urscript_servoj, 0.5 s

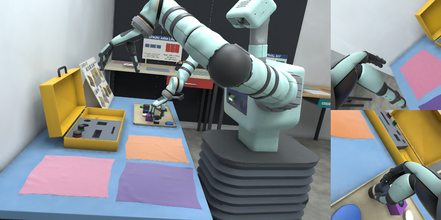R joints 59 117 -99 131 16 -13 81, 328 -419 43, 0 0 -100, 97 25 0, 23, tips 13 19 104, 18 54 105, 3 55 106. L joints 100 60 -52 99 113 -117 98, 548 153 372, 0 0 -100, -100 0 0, 81, tips 13 10 103, 18 -89 104, 3 -90 105. Torso joints 223. Base. Camera 566 955 488, -19 -94 -28, -98 17 11
servoj([1.0260, 2.0436, -1.7253, 2.2876, 0.2795, -0.2274, 1.4150]) # right
rq_move(182) # right
set_thumb([0.013, 0.019, 0.104]) # right
set_index([0.018, 0.054, 0.105]) # right
set_middle([0.003, 0.055, 0.106]) # right
servoj([1.7429, 1.0446, -0.9077, 1.7331, 1.9721, -2.0478, 1.7087]) # left
rq_move(0) # left
set_thumb([0.013, 0.010, 0.103]) # left
set_index([0.018, -0.089, 0.104]) # left
set_middle([0.003, -0.090, 0.105]) # left
set_torso([0.223])
set_base([0.000, 0.000, 0.0000])

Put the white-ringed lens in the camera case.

servoj([0.9725, 2.1337, -1.5885, 2.3319, 0.7266, -0.2084, 1.0112]) # right
rq_move(228) # right
set_thumb([0.014, 0.034, 0.101]) # right
set_index([0.018, 0.046, 0.103]) # right
set_middle([0.004, 0.049, 0.103]) # right
servoj([1.7408, 1.0452, -0.9073, 1.7342, 1.9708, -2.0465, 1.7081]) # left
set_base([0.000, 0.000, 0.0001])
